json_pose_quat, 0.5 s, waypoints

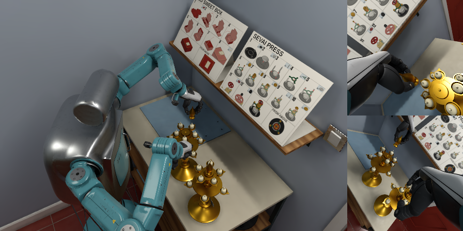R 408 -108 409, 0 0 -100, 62 78 0, 30, tips 15 15 107, 16 78 107, 6 43 74. L 451 184 399, 0 0 -100, -94 -33 0, 22, tips 15 -27 124, 24 -64 125, 6 -63 125. Base. Camera 415 -789 1347, -4 71 -71, 100 5 -1
{"right": {"position": [0.408, -0.108, 0.409], "rotation": [0.001, 0.330, 0.944, -0.001], "gripper": 0.030, "thumb": [0.015, 0.015, 0.107], "index": [0.016, 0.078, 0.107], "middle": [0.006, 0.043, 0.074]}, "left": {"position": [0.451, 0.184, 0.399], "rotation": [0.002, -0.817, 0.577, 0.002], "gripper": 0.022, "thumb": [0.015, -0.027, 0.124], "index": [0.024, -0.064, 0.125], "middle": [0.006, -0.063, 0.125]}, "base": [0.000, 0.000, 0.000]}

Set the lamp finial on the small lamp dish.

{"right": {"position": [0.408, -0.108, 0.410], "thumb": [0.016, 0.015, 0.107], "middle": [0.006, 0.044, 0.074]}, "left": {"position": [0.424, 0.137, 0.398], "rotation": [-0.002, -0.719, 0.695, 0.004], "gripper": 0.007, "thumb": [0.017, -0.050, 0.117], "index": [0.022, -0.052, 0.121], "middle": [0.006, -0.053, 0.121]}}
